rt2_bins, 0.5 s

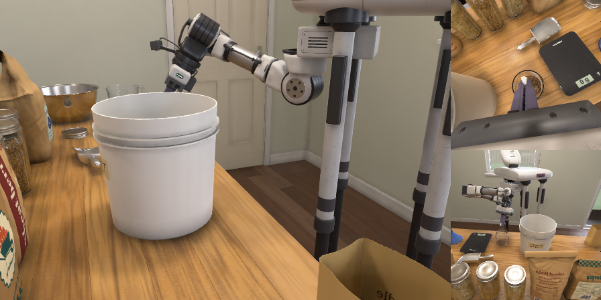R 525 359 170, 47 26 -85, 50 -87 1, 2. Camera -15 1154 387, 38 -86 -33, -91 -41 -1

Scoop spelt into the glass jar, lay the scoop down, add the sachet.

0 129 129 118 128 128 129 255
